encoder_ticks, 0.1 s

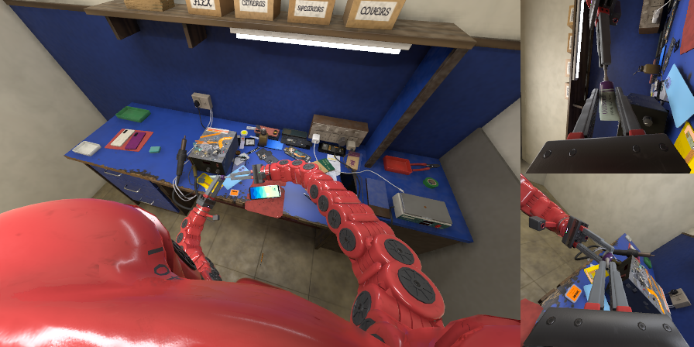R joints 18 23 -21 -3 68 -22 28, 553 260 169, -20 94 -28, 73 33 60, 6. L joints 64 0 -3 16 110 -29 -22, 535 323 148, 90 -23 38, 33 -22 -92, 31. Torso joints 707. Camera 155 21 805, 57 16 -81, 28 -96 0
2251,2315,1808,2010,2825,1793,2363,6,2777,2053,2016,2227,3297,1715,1799,31,707

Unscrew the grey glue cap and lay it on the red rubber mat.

2232,2254,1826,2092,2673,1759,2099,0,2777,2053,2015,2227,3296,1716,1798,29,707
